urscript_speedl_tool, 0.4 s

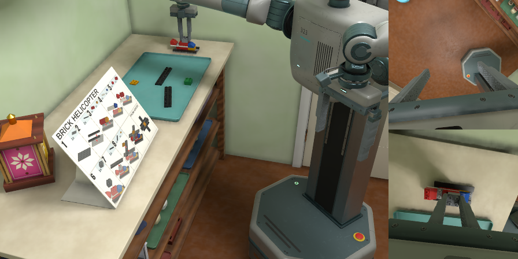R -87 886 1981, 0 100 0, 95 0 -30, 31. L 332 651 809, 0 100 0, -51 0 86, 128. Base. Camera 1757, -3 60 80, 100 5 0

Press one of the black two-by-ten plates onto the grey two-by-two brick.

speedl(in_tool([-0.001, -0.001, -0.005, 0.00, 0.00, 0.00]), a=5) # right
rq_move(172) # right
speedl(in_tool([0.000, 0.000, 0.000, 0.00, 0.00, 0.00]), a=5) # left
rq_move(0) # left
set_base([0.000, 0.000, 0.000])
